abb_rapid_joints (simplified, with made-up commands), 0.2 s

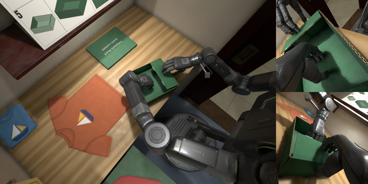R joints 11 10 -14 112 -137 62 152, 459 -49 88, 29 33 -90, 61 66 44, 56, tips 15 11 124, 21 82 125, 4 82 125, -12 83 122, -28 86 109. L joints 72 20 -90 51 119 -71 -92, 516 91 17, 1 0 -100, 37 93 0, 37, tips 15 -21 124, 21 -73 125, 4 -73 125, -13 -73 122, -27 -75 109. Torso joints 322. Base. Camera 368 413 857, 19 -31 -93, -76 -64 6
T_ROB_R: MoveAbsJ [11.0,10.2,-14.0,112.4,-137.3,62.0,152.2], v10, fine, tool0;
T_ROB_R: g_MoveTo 56.2;
T_ROB_R: Set_thumb [15.2,10.8,124.2];
T_ROB_R: Set_index [20.9,82.0,125.1];
T_ROB_R: Set_middle [3.6,82.0,124.8];
T_ROB_R: Set_ring [-12.2,83.0,121.5];
T_ROB_R: Set_little [-27.6,86.4,109.5];
T_ROB_L: MoveAbsJ [72.2,20.4,-90.1,50.7,119.1,-70.8,-92.5], v10, fine, tool0;
T_ROB_L: g_MoveTo 37.4;
T_ROB_L: Set_thumb [15.4,-20.6,124.3];
T_ROB_L: Set_index [21.0,-73.1,125.2];
T_ROB_L: Set_middle [3.7,-72.8,125.1];
T_ROB_L: Set_ring [-12.7,-73.0,121.9];
T_ROB_L: Set_little [-27.4,-74.6,108.8];
Set_torso [322.4];
Set_base [0.0,0.0,0.0];

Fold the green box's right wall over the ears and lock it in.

T_ROB_R: MoveAbsJ [14.0,10.6,-15.2,110.8,-137.8,66.3,153.4], v60, fine, tool0;
T_ROB_R: g_MoveTo 55.1;
T_ROB_R: Set_index [21.0,80.4,125.0];
T_ROB_R: Set_ring [-12.3,82.8,121.5];
T_ROB_R: Set_little [-27.6,84.6,109.5];
T_ROB_L: MoveAbsJ [70.9,20.2,-90.3,49.6,119.0,-70.2,-93.4], v50, fine, tool0;
T_ROB_L: g_MoveTo 36.1;
T_ROB_L: Set_thumb [21.0,-20.6,124.8];
T_ROB_L: Set_index [20.1,-70.9,124.6];
T_ROB_L: Set_middle [4.0,-72.7,125.3];
T_ROB_L: Set_ring [-12.7,-72.4,121.5];
T_ROB_L: Set_little [-27.5,-74.7,108.8];
